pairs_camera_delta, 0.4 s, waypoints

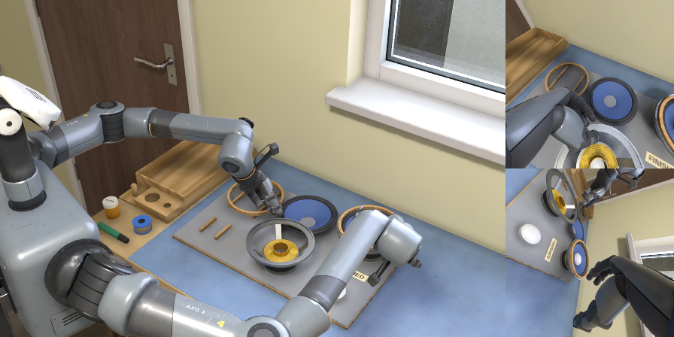R 337 179 1429, 59 44 68, -39 -58 72, 67, tips 17 5 124, 27 88 125, 6 89 125, -13 40 66. L 62 104 1658, 55 82 19, 14 13 -98, 16, tips 17 -31 123, 25 -64 125, 6 -63 124, -13 -40 67. Base. Camera 1193, -4 -80 -59

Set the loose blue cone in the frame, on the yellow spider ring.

R: grip=+1 thumb thumb_x=+0 thumb_y=+0 thumb_z=+0 index index_x=+0 index_y=+0 index_z=+0 middle middle_x=+0 middle_y=+0 middle_z=+0 ring ring_x=+0 ring_y=+0 ring_z=+0 | L: position x=-1 y=-9 z=+16 rotation rx=-10.9 ry=-17.5 rz=-14.5 grip=+1 thumb thumb_x=+0 thumb_y=+0 thumb_z=+0 index index_x=+0 index_y=+0 index_z=+0 middle middle_x=+0 middle_y=+0 middle_z=+0 ring ring_x=+0 ring_y=+0 ring_z=+1 | base forward=+0 left=+0 turn_left=+0.0
